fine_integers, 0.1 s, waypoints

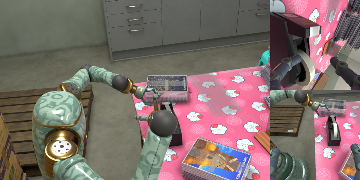R 356 -154 315, 1 87 -50, 100 0 2, 83, tips 0 -49 96, 0 49 97. L 426 191 125, 83 -17 -53, 55 14 82, 35, tips 0 24 97, 0 -22 97. Camera 240 -869 873, 8 84 -54, 99 -14 -7
35599,-15365,31497,-15780,-15989,-9269,8320,0,-4950,9645,0,4898,9687,42565,19095,12526,15176,15975,6495,3518,0,2426,9687,0,-2182,9723

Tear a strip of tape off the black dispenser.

35573,-15355,31458,-15780,-15996,-9279,8320,0,-4950,9645,0,4898,9687,42673,19078,11452,15172,15980,6498,2923,0,2126,9687,0,-2082,9723
